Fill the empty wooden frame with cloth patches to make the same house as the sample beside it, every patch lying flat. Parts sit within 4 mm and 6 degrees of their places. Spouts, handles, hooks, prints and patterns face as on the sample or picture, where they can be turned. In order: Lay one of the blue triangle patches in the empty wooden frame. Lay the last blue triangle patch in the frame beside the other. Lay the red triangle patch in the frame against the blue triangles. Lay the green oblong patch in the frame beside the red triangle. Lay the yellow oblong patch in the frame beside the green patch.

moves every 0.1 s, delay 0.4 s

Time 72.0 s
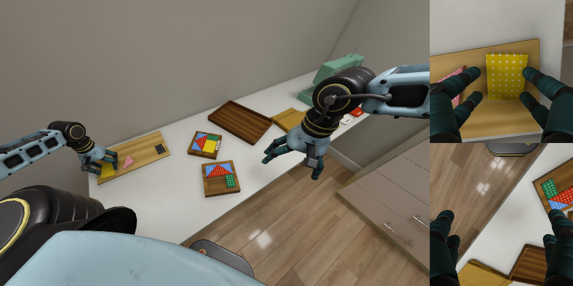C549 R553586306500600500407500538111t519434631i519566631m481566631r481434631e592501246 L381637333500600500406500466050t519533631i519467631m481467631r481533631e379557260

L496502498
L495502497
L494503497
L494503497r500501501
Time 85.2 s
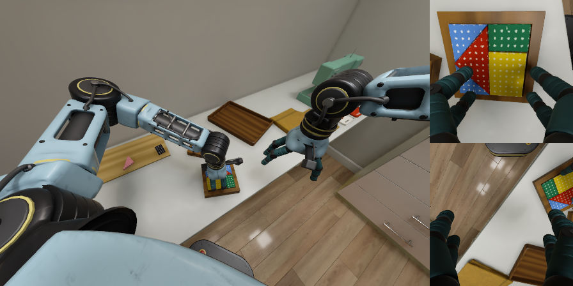C549 R553587306500600500407500538111t519434631i519566631m481566631r481434631e591501246 L501629317504599510516509402071t519544631i519457632m481457631r481543631e428548324

L501484506500501484500
L501491502500500491500
L501496501500500496500
hold
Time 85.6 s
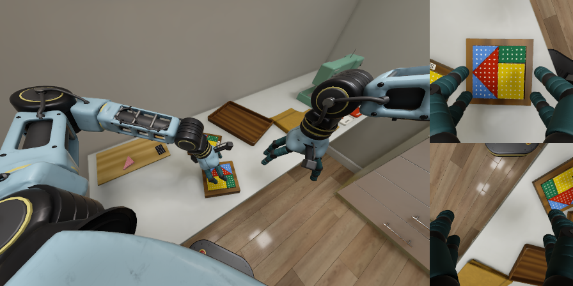C549 R553587306500600500407500538111t519434631i519566631m481566631r481434631e591501246 L503617321538592509516503401080t519548631i519452632m481452631r481548631e407549313

L500500499
hold
hold
hold
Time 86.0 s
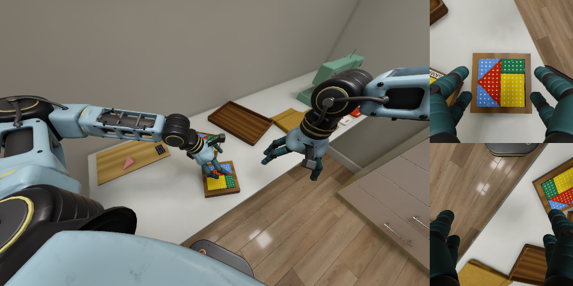C549 R553587306500600500407500538111t519434631i519566631m481566631r481434631e591501246 L503612323551585509516501401080t519548631i519452632m481452631r481548631e400550308

hold
hold
hold
hold
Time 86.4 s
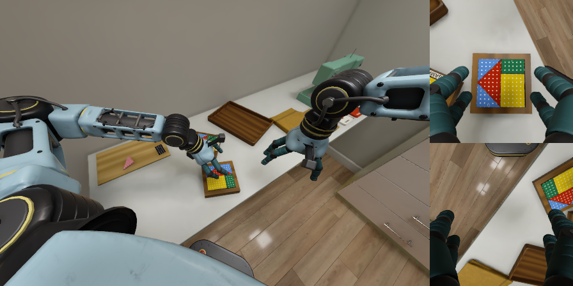C549 R553587306500600500407500538111t519434631i519566631m481566631r481434631e591501246 L503612323552585509516500401080t519548631i519452632m481452631r481548631e400550308

hold
hold
hold
hold
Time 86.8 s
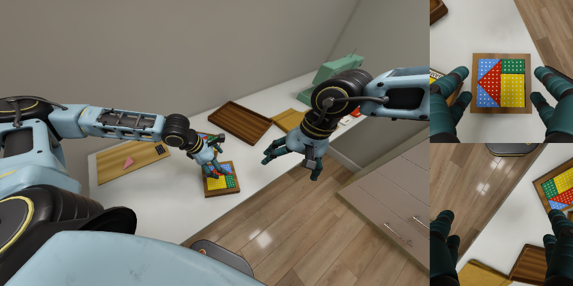C549 R553587306500600500407500538111t519434631i519566631m481566631r481434631e591501246 L503612323552585509516500401080t519548631i519452632m481452631r481548631e400550308

done
